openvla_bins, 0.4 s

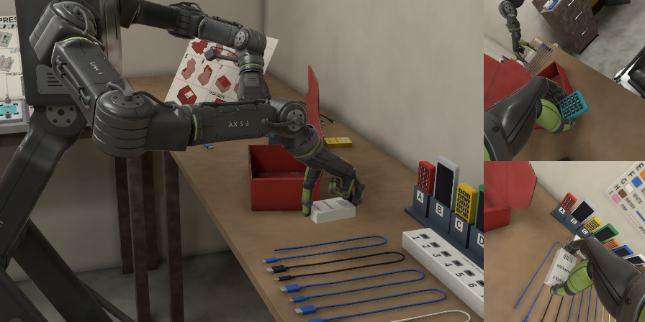R 167 87 1403, 0 94 35, 93 -12 33, 77, tips 15 2 125, 24 94 126, 7 95 125, -10 42 56, -22 42 51. L 12 -79 1804, 0 94 35, -5 -35 94, 42, tips 15 -16 125, 21 -73 126, 4 -74 125, -12 -75 121, -27 -68 109. Base. Camera 1471, -1 -94 -35

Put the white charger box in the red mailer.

128 128 128 128 128 128 165 128 128 128 128 128 128 128 128 128 128 128 128 128 128 128 168 150 66 129 131 129 74 128 131 129 128 128 128 128 128 128 128 128 128 128 128 128 128 128 128
